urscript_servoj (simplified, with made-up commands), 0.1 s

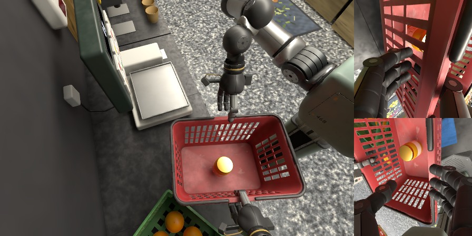R joints 159 78 -115 130 -81 39 -80, 401 -273 1317, 26 42 -87, -53 -69 -49, 52, tips 0 -36 145, 23 34 147, 0 34 147, -23 34 146. L joints 118 17 -123 81 -31 60 -122, 544 -45 1201, -34 -54 -77, -43 -64 64, 3, tips 0 11 145, 23 -10 147, 0 -10 147, -23 -10 147. Torso joints 841. Camera 707 -141 1865, -24 -37 -90, -80 60 -3
right: servoj([2.7757, 1.3598, -2.0152, 2.2738, -1.4123, 0.6829, -1.4014])
right: rq_move(149)
right: set_thumb([0.000, -0.036, 0.145])
right: set_index([0.023, 0.034, 0.147])
right: set_middle([0.000, 0.034, 0.147])
right: set_ring([-0.023, 0.034, 0.146])
left: servoj([2.0647, 0.2894, -2.1500, 1.4193, -0.5370, 1.0451, -2.1339])
left: rq_move(249)
left: set_thumb([0.000, 0.011, 0.145])
left: set_index([0.023, -0.010, 0.147])
left: set_middle([0.000, -0.010, 0.147])
left: set_ring([-0.023, -0.010, 0.147])
set_torso([0.841])

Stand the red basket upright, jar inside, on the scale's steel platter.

right: servoj([2.7109, 1.4285, -1.9095, 2.3303, -1.4402, 0.6617, -1.4482])
right: rq_move(150)
right: set_thumb([0.000, -0.035, 0.145])
right: set_index([0.023, 0.034, 0.146])
right: set_middle([0.000, 0.034, 0.146])
left: servoj([2.0440, 0.3197, -2.1439, 1.4161, -0.5199, 1.0714, -2.1437])
left: rq_move(255)
left: set_thumb([0.000, -0.013, 0.131])
left: set_index([0.023, 0.007, 0.140])
left: set_middle([0.000, 0.007, 0.139])
left: set_ring([-0.023, 0.006, 0.140])
set_torso([0.843])
